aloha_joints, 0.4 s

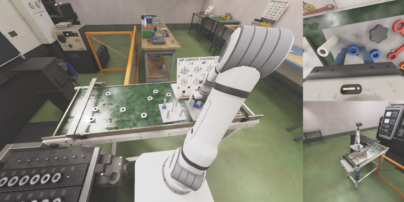R joints 32 20 118 0 42 -29, 437 -241 25, -1 0 -100, -5 -100 0, 46. Torso joints 517. Base. Head -6 48. Camera 2 142 597, 66 -7 -74, -10 -100 0
[0.566, 0.356, 2.057, -0.009, 0.736, -0.504, 0.41, 0.517, 0.000, 0.000, 0.000, -0.099, 0.839]

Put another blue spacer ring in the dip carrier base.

[0.565, 0.355, 2.059, -0.009, 0.734, -0.503, 0.05, 0.517, 0.000, 0.000, 0.000, -0.099, 0.839]
